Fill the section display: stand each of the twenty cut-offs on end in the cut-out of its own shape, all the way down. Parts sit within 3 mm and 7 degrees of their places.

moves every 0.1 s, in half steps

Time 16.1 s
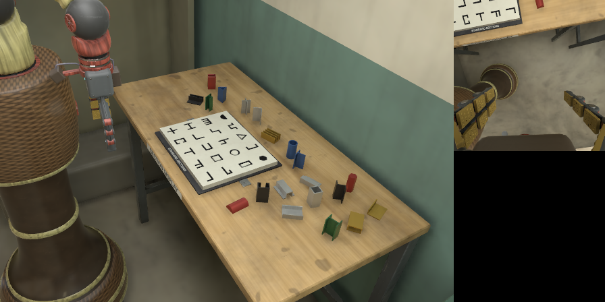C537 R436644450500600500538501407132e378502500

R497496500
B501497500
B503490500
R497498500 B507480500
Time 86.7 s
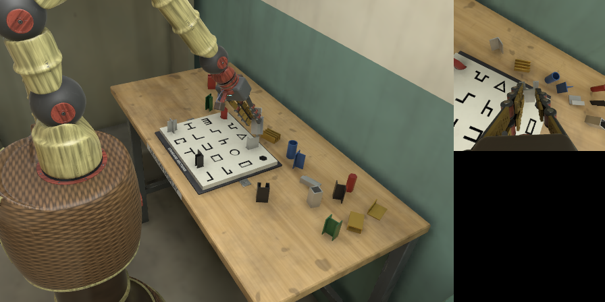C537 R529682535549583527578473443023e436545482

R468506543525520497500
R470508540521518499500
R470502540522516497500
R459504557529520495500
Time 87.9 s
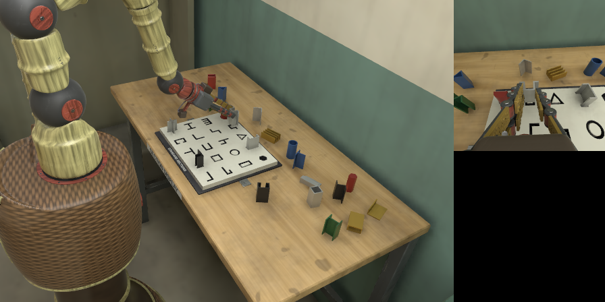C537 R510696563568562539550501413023e435557501

hold
hold
hold
hold
R498500496
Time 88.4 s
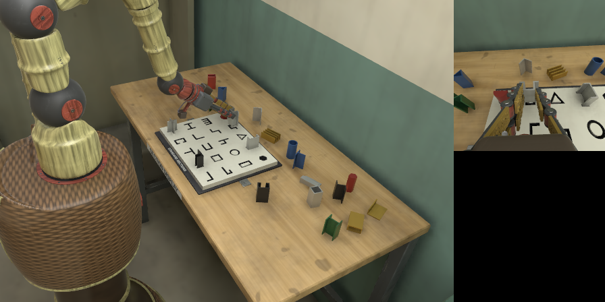C537 R510696563568562539550501413023e435557502

R497504498
R497510498
R498514499
R500516497
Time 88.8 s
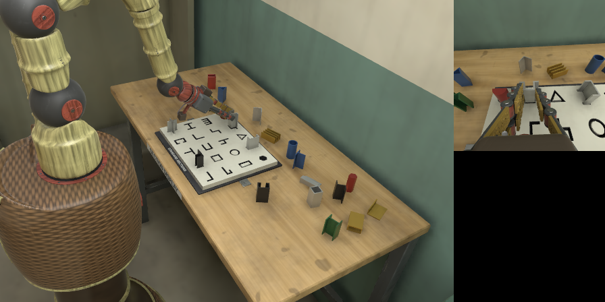C537 R510699563568562539549501413023e436559503

R500516497
R500518497
R497518498
R497510498
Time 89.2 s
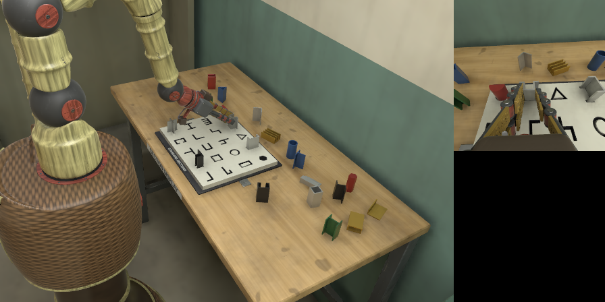C537 R510703563568562539550501413023e438562505

hold
hold
R500500497
R500502497
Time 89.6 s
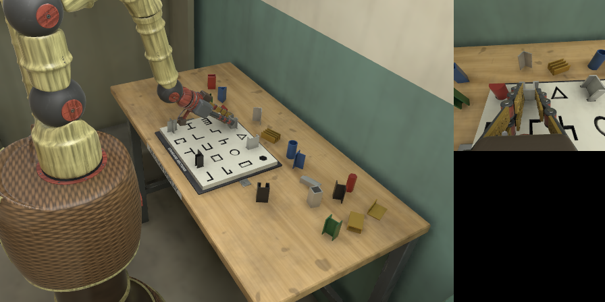C537 R510704563568562539550501413023e438563505

hold
Re496512499
hold
hold
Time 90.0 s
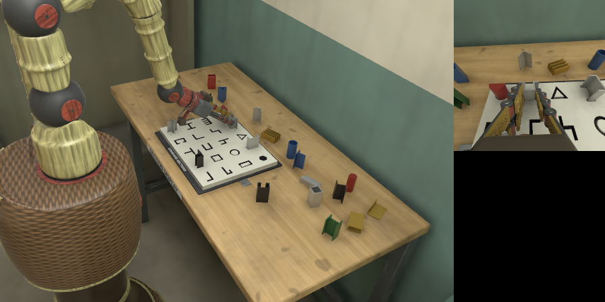C537 R510704563568562539550501413023e438563505

hold
R500502497500502500510
hold
hold
hold
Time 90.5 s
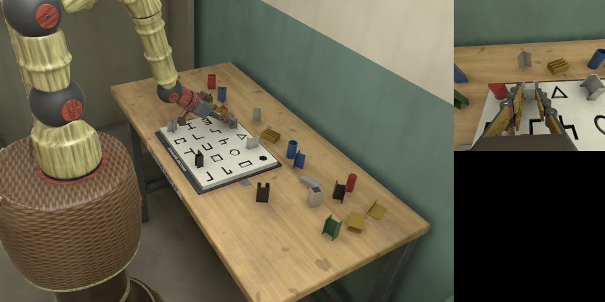C537 R510704563568562539549501413028e438563506

hold
hold
R489488491
R476478486
